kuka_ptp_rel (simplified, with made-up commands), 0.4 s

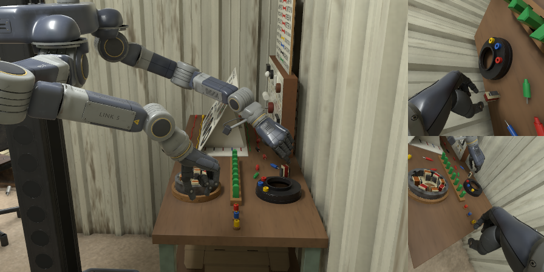R joints 84 90 -112 112 88 -33 -10, 416 -277 119, 0 0 -100, 82 58 0, 13, tips 15 27 124, 15 67 126, 6 43 74, -10 40 66, -21 39 60. L joints 26 65 -89 67 49 -34 -27, 666 69 73, 53 22 -82, -39 92 0, 13, tips 15 -28 124, 15 -67 126, 6 -44 74, -10 -40 66, -22 -39 59. Torso joints 559. Base. Camera 489 -1177 583, -6 94 -33, 100 6 -1

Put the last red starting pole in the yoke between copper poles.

R: GRIP(12.6)
L: PTP_REL {A1 -0.01, A2 -0.36, A3 -0.17, A4 -0.38, A5 -0.01, A6 0.34, A7 -0.32}
L: GRIP(15.2)
L: SET_thumb({thumb_x 0.0, thumb_y 3.3, thumb_z 0.0})
L: SET_index({index_x 0.1, index_y -2.3, index_z 0.1})
